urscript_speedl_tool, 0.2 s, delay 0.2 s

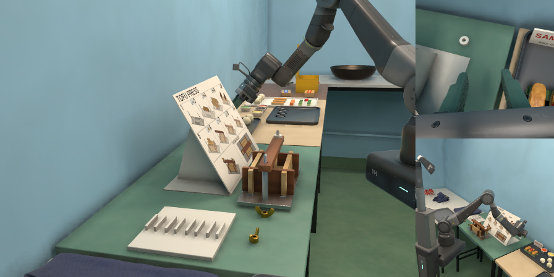R 67 317 1532, -66 74 -8, -8 5 100, 42. Base. Camera 438, -1 26 97, 100 3 0

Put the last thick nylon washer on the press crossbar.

speedl(in_tool([0.036, 0.002, 0.162, 0.49, 0.18, -0.50]), a=5)
rq_move(157)
set_base([0.000, 0.000, 0.00])
